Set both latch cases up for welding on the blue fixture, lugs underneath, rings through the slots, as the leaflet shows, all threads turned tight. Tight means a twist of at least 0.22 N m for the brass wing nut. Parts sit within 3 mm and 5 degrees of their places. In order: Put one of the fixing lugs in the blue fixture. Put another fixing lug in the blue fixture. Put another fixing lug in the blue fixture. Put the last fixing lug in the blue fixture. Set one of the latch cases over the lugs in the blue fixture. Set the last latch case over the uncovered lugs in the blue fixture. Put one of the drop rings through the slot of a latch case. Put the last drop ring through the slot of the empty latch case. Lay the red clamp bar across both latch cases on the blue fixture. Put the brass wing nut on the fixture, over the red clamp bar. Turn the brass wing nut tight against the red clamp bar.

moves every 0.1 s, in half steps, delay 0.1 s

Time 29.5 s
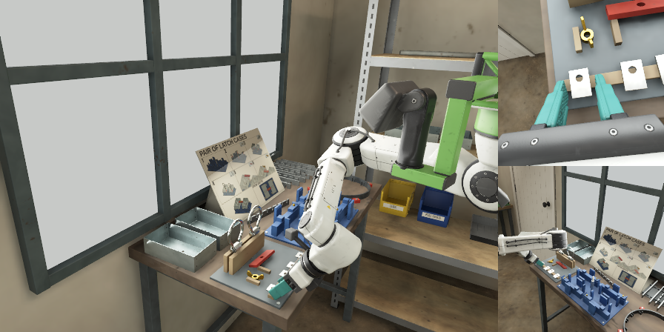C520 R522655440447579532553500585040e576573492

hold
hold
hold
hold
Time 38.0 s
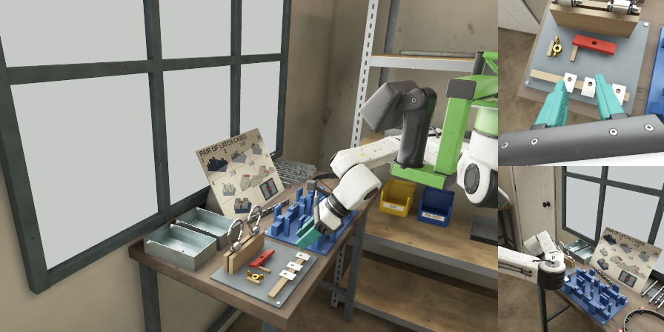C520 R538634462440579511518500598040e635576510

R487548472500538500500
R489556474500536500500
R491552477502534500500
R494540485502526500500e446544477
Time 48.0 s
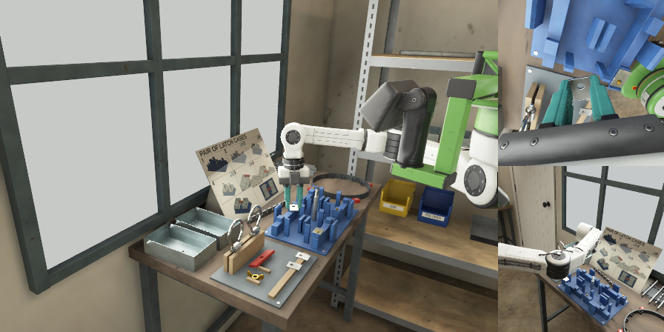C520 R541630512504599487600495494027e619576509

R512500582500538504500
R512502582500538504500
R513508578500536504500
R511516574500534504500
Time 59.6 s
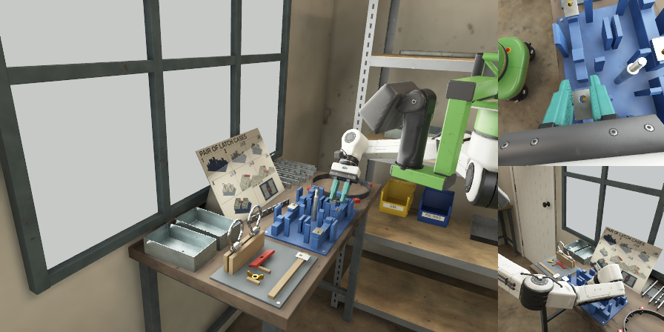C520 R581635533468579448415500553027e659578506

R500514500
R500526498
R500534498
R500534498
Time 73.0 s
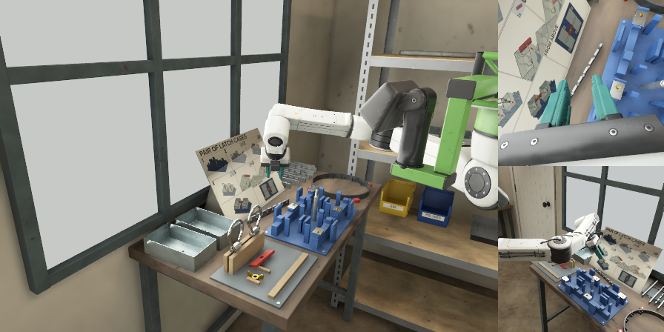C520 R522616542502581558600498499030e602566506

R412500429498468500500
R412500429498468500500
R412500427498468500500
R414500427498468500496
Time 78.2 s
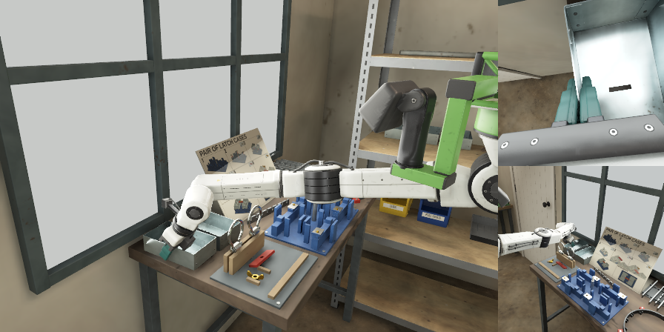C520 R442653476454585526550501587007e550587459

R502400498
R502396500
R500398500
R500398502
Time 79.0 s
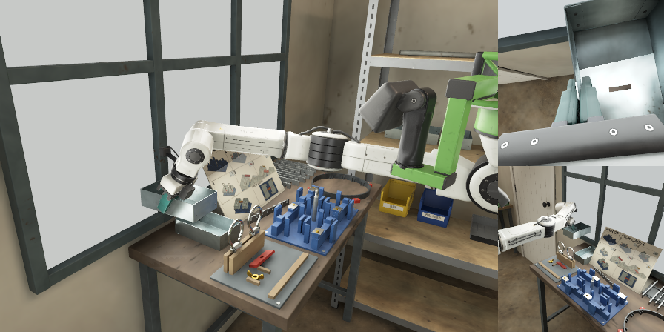C520 R445614477454585526550501587007e556568472

R581490546
R594504554
R596504554500502498500
R596506554
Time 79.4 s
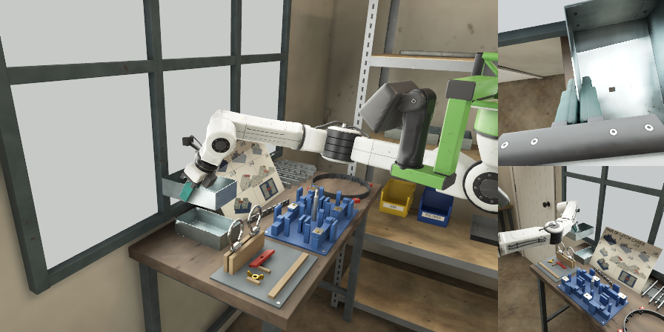C520 R459611486453585526550501587007e568569486

R596506554
R598506556
R596506556
R596508554
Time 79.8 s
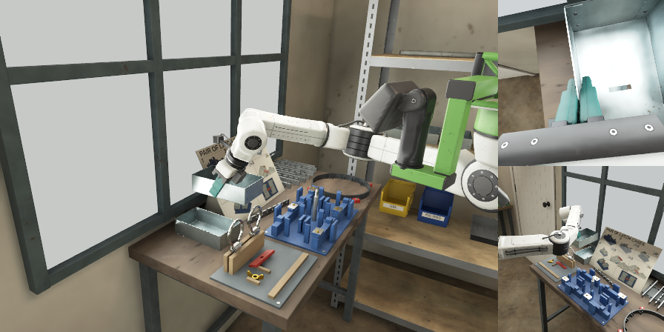C520 R480613497454585526551501586007e587571499

R596506554
R596504554500502500500
R596504554
R596506554
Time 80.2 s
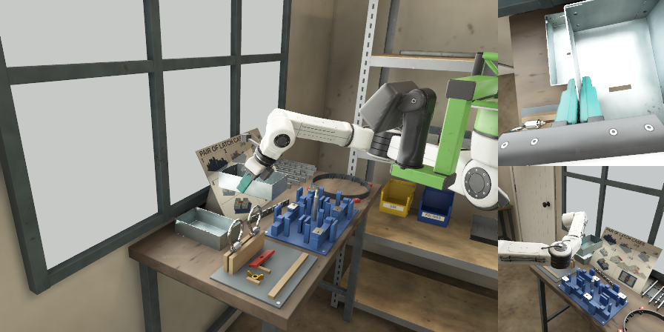C520 R500614509454585526551501586007e608574507

R596506556
R596504554502502498500
R596504554
R594504554
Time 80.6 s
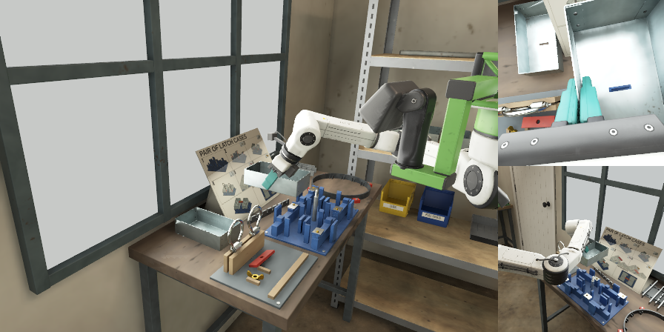C520 R520616521454585527552501586007e629577510

R594504554
R596504554e587520484
R596504554e579518481
R594504554
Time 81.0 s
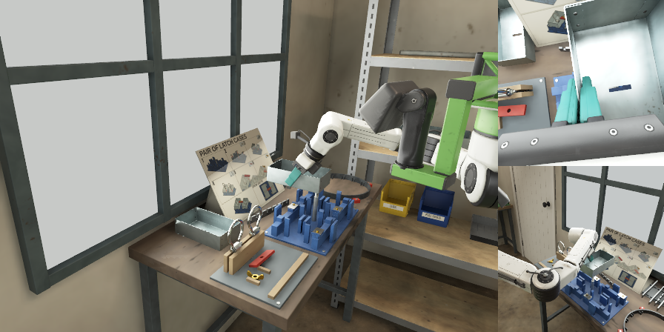C520 R543618533454585527552501586007e653582507

R592506554502502498500
R582516550
R569530545
R548546536502502498500
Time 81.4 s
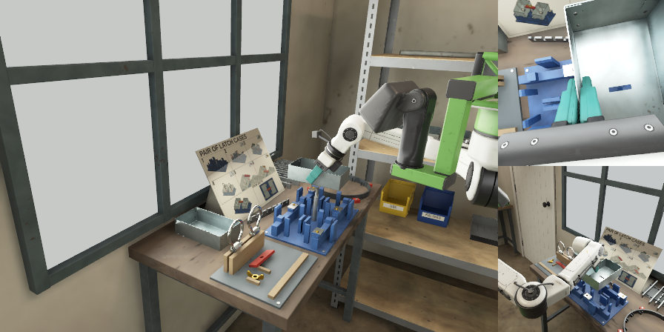C520 R560620543454585527552501585007e664584503

R531554528
R516546518
R509530511
R503512504
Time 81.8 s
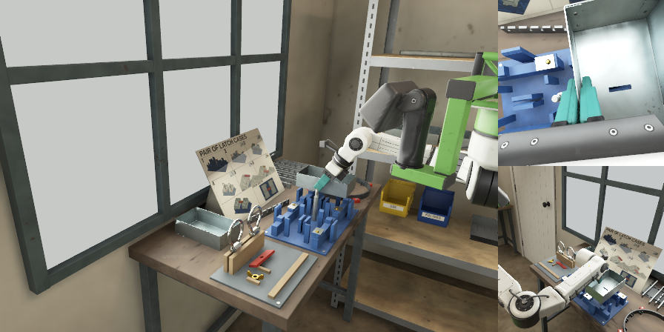C520 R567631550455585528553500585007e668590500

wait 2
R500496500
hold
R500500500
R500506500
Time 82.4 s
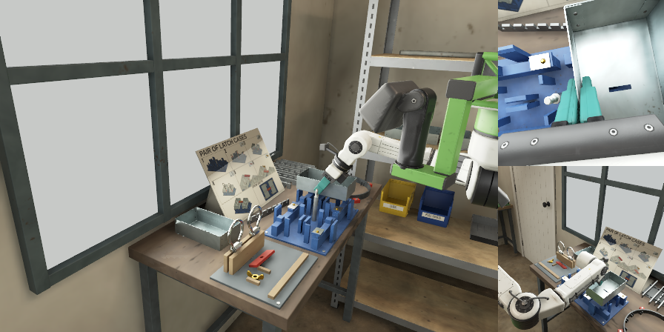C520 R568633550455585528553500585007e668591499

R500514500
R502518500
R502518498
R502516498
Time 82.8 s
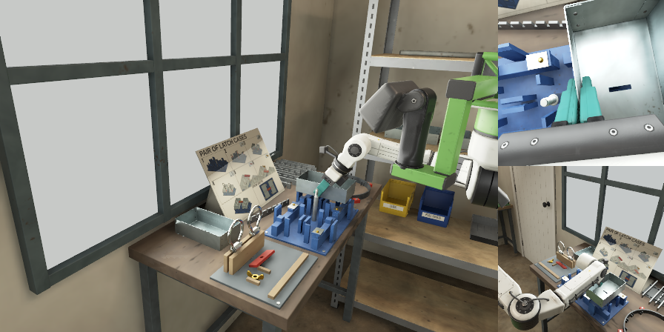C520 R568637550455585528553500585007e668594499

R500514500
R502512500
R500508500
R500506500500500500510
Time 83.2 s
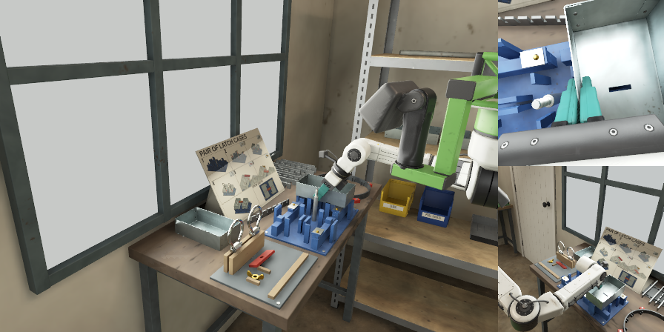C520 R568640550455585528553500585007e668595498

R500502500500498500509
hold
R502498500502500500500
hold
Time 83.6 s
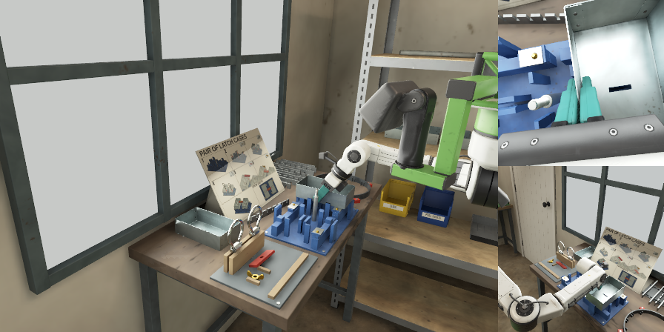C520 R568641550455585527552501585007e668596498

hold
hold
hold
R500488500
R500470500
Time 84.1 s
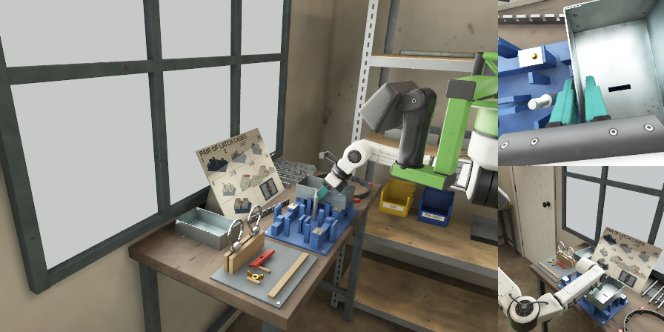C520 R568641550455585528553500585016e668595498

R498446498
R495430495
R479430491
R458438483
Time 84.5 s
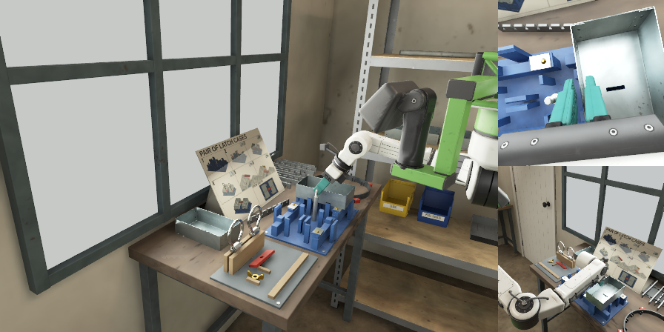C520 R567631550455585528553500585016e668590500

R431452471
R412464463
R402472458
R400476458500502500500
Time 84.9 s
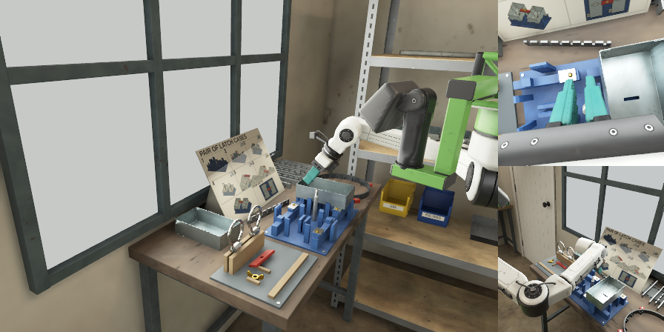C520 R551620544455585528553500585016e654581506

R400484458
R398492457e406488515
R398496457e406494509
R396496457
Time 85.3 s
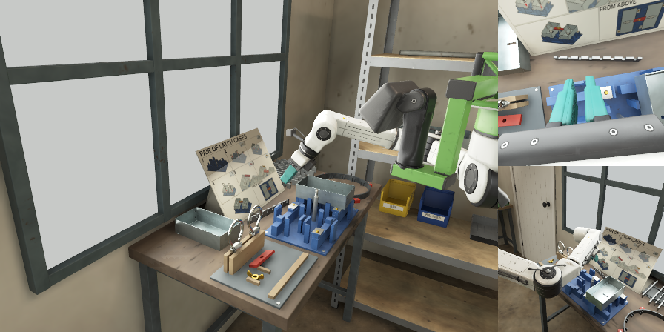C520 R533617536455585528553500585016e640578509

R399498455500502500500
R399500455
R399500455
R398498457
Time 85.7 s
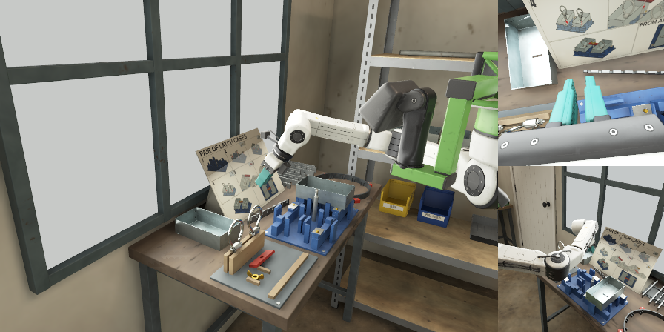C520 R510617526456585528554500584016e619576509

R398498457
R398500457502502500500
R402506458
R410514461
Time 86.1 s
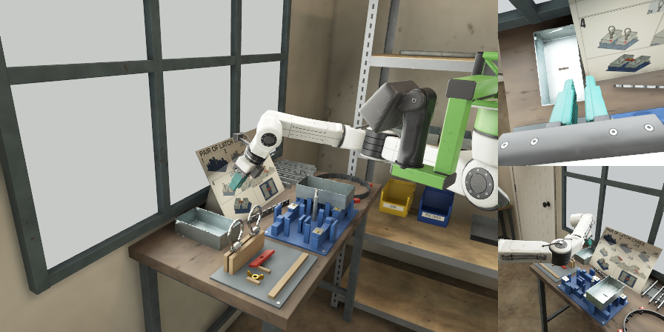C520 R486617516456585529555500584016e591573501

R424532466
R437550472
R448566480
R452572480500502502500
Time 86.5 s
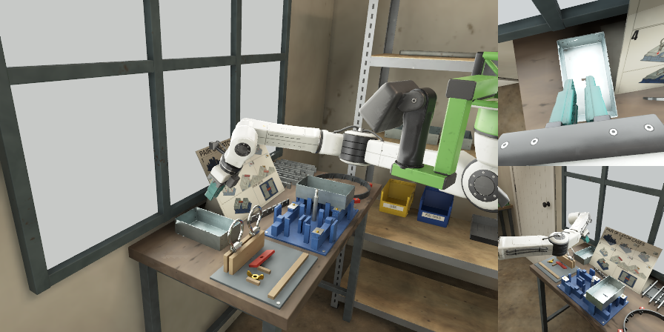C520 R472624510456585529555499584016e580575495

R456570481
R460564483
R469548488
R481532492
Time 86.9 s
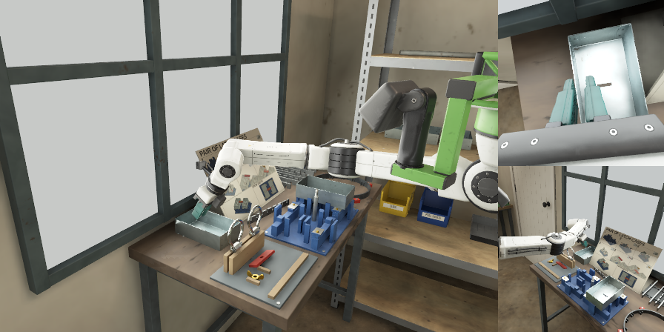C520 R462638506456585529556500583016e570582486

R493514495
hold
R500498500
hold
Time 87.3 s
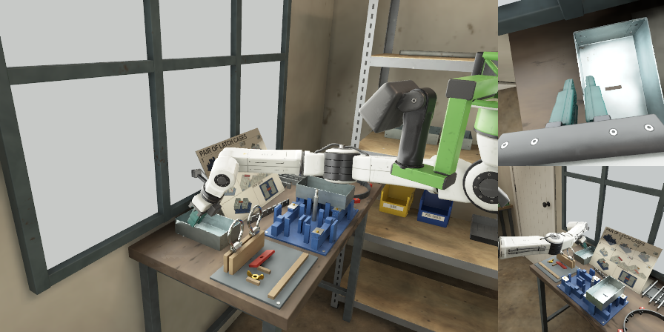C520 R459643505456585530556500583016e567584483

R500500500
R500504500
R500510500
R500520500
R500528500
R500534500
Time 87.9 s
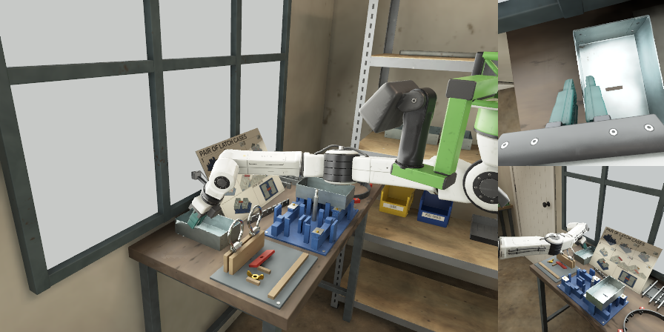C520 R459645505456585530556500583016e567585482

R502536500
R502536500
R500532500
R500524498
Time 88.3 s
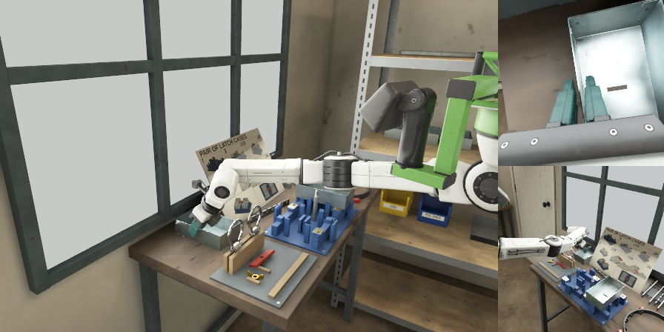C520 R459653505456585530556500583016e566589481

R500516498
hold
hold
hold
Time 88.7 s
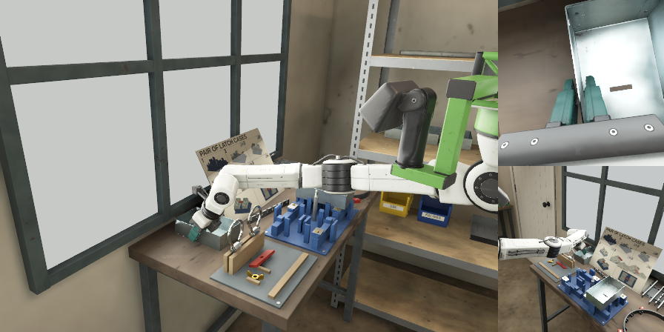C520 R459657505456585529556500583016e566591479

R502498500500500500484
hold
R500500500
hold
hold
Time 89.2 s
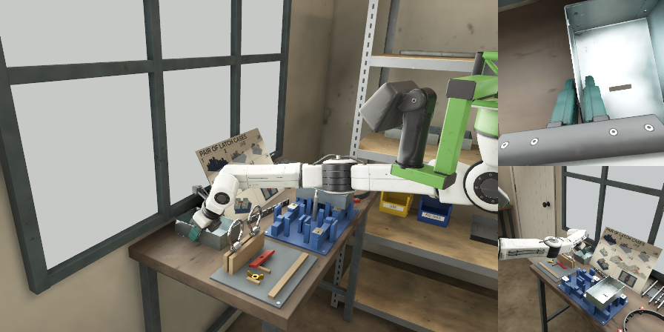C520 R459657505456585530556500583010e566591480

hold
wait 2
R500492500
R500482500
R500458500
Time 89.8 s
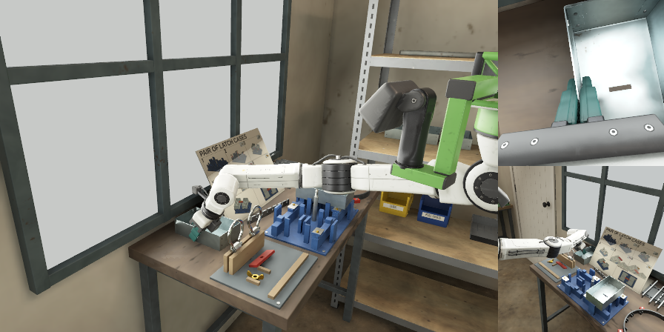C520 R459656505456585529556500583007e566591480

R500434500
R502412500
R502402500
R500398500
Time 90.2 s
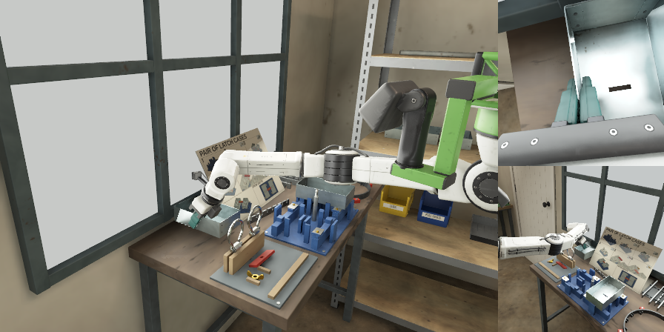C520 R459642505456585529556501583007e567585483

R500400500
R504402500
R509406495
R524426483e522474521
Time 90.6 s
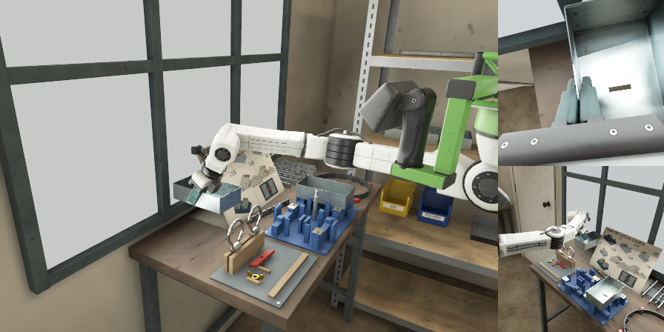C520 R460620505456585529556501583007e569572486

R546448471e536484533
R569474460502498498500
R585488448
R592496443500496498500
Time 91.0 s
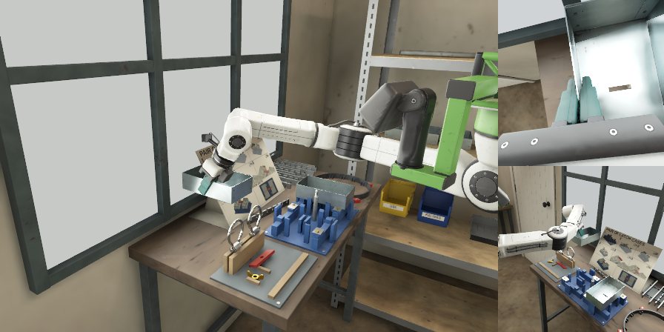C520 R471613498455585529555500583007e576570492

R592498443
R594500443
R595500447500498498500
R595500467
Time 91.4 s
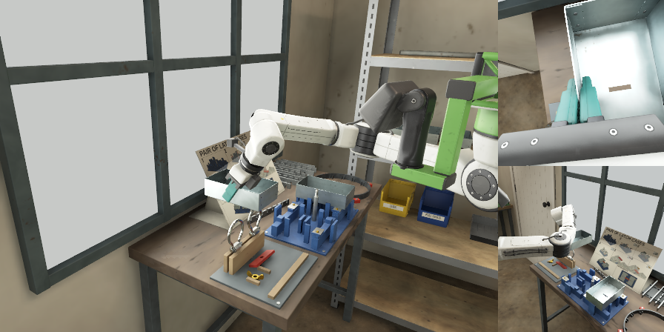C520 R490612486455585528554500584007e590570501

R592500491
R592502519500498500500
R594504542
R592506556
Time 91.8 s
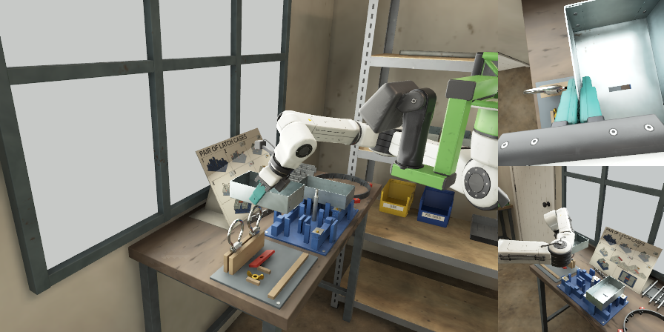C520 R512613488454584528553501585007e613571508

R589508559
R587516561
R585524561
R578534556
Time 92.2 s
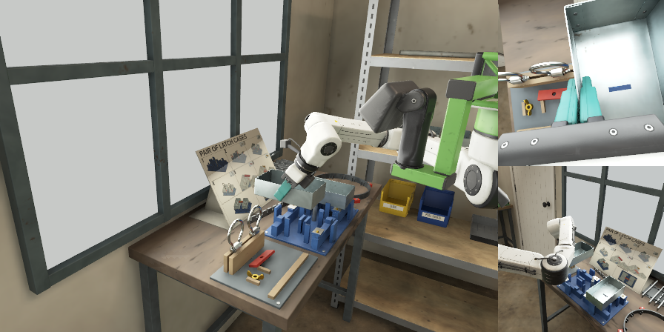C520 R528616499454585527553501585007e630574510

R568542551502502496500
R549552540
R531556528
R516546514
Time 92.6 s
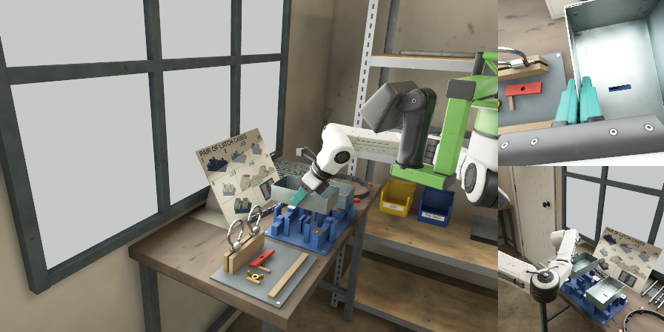C520 R541627508455585528553500585007e647580508

R507530505
R504514502
hold
hold
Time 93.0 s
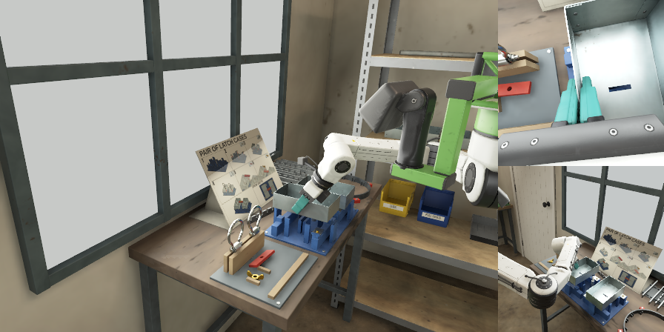C520 R542633510455585528553500585007e650585507

hold
R500500498502498500500
R500506500
R502514500
R502518500
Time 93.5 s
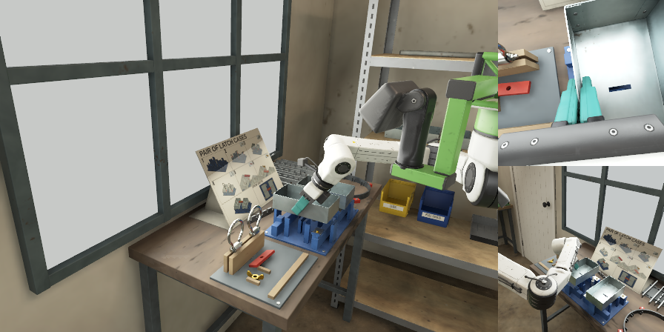C520 R542634510455585528552500585007e651585507

R502518500504500500500
R502518500
R502516498
R500512500
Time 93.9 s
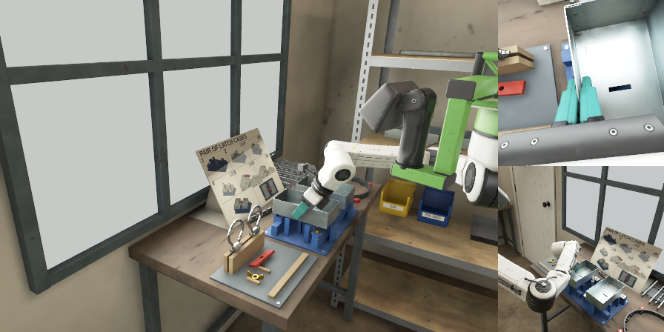C520 R543639510454584528552500585007e651589506

R500506500
R500506500500500500510
R502502500500500500509
hold
